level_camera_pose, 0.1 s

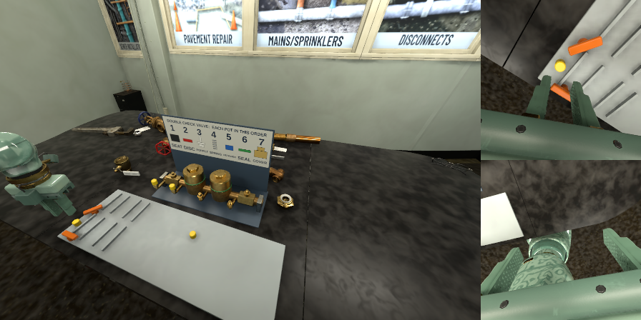R 304 93 94, 1 100 0, 94 0 -35, 110. L -522 417 318, -1 100 -1, 100 1 8, 28. Base. Head 6 36. Camera 501, 0 59 81, 100 0 0
R576523273501600500594500465110 L369604329499600499600501508028 B500500500 E500500

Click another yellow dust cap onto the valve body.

R576523274 L369608330
